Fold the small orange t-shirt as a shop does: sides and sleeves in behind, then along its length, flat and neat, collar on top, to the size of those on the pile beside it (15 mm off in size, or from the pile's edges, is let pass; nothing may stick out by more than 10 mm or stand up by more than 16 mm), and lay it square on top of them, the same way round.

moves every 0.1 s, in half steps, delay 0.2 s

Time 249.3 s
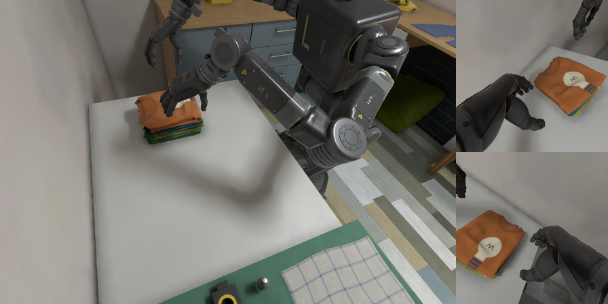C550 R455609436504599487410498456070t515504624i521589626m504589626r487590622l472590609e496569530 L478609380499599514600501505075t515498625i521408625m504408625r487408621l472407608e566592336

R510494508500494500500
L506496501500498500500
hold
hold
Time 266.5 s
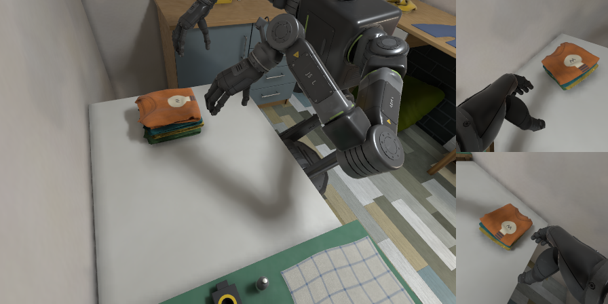C550 R478602447508599491415502448087t515496624i521598626m504597626r488598622l472598606e501566543 L508602378498600507597500524078t515500625i521407626m504407626r487406622l472405607e580589328

R527494513t500499500r500501500 L544492503495506497500t500503500i500497500m500497500r500497500l500497499
R527494511502498500500 L539494502496506499500
R527494511m500501500r500501500 L537496503494504499500t500502500i500498500m500498500r500498500l500497499
R524494509 L535496503496504499500
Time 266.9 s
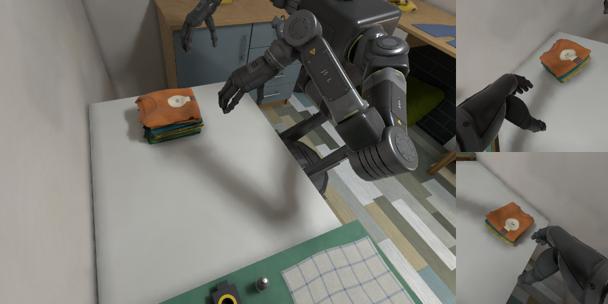C550 R484600450508599492415503448089t515495624i521599626m504598626r488599622l472598606e503565545 L516601378499600504598500520086t515504624i521403626m504403626r487402622l472403606e585588325

R518496509e506492507 L531496504496502499500
R511496506 L519498502498502498500
hold
hold
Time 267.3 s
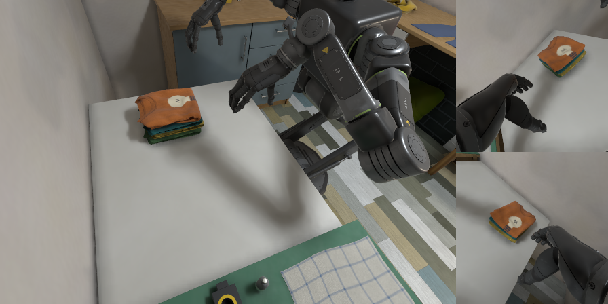C550 R488600452508599492415503447090t515494624i521599626m504599626r488600622l472598606e504564547 L523601378500600501598500518090t515506624i521401626m504401626r487401622l473402606e589587324

hold
L502498502
hold
hold
